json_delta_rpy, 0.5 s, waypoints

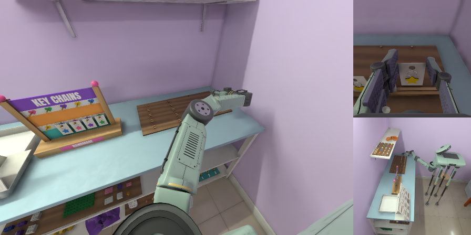R 840 -560 124, 94 -1 -34, -1 -100 0, 45. Base. Head -21 42. Camera 235 -30 551, 70 -27 -66, -35 -94 0

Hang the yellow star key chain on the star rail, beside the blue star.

{"arm": {"position": {"x": 0.2, "y": 0.0, "z": 63.0}, "grip": 0.35}, "base": {"forward": 0.1, "left": -0.1, "turn_left": 0.0}, "head": {"pan": 0.1, "tilt": 0.0}}
